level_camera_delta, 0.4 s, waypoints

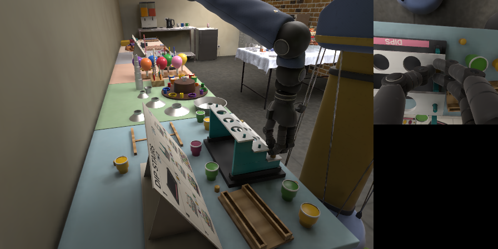R 290 427 604, -1 100 0, 23 0 -97, 0, tips 0 -12 176, 15 4 175, -15 4 175. Base. Camera 543, -1 47 88, 100 3 0

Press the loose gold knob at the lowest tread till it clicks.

R495466502501501500501t500504499i500502501m500502501 B500500500
